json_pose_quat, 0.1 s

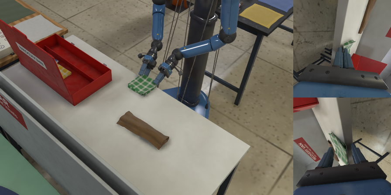R 406 -44 15, 86 27 -44, -45 0 -89, 56. L 395 57 16, 89 3 -45, 45 1 89, 6. Base. Camera 1456 917 1305, -52 -46 -72, -68 73 3
{"right": {"position": [0.406, -0.044, 0.015], "rotation": [0.449, -0.647, 0.548, -0.284], "gripper": 0.056}, "left": {"position": [0.395, 0.057, 0.016], "rotation": [0.365, 0.593, 0.612, 0.375], "gripper": 0.006}, "base": [0.000, 0.000, 0.000]}

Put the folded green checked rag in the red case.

{"left": {"position": [0.389, 0.057, 0.016], "rotation": [0.358, 0.590, 0.618, 0.376], "gripper": 0.007}}
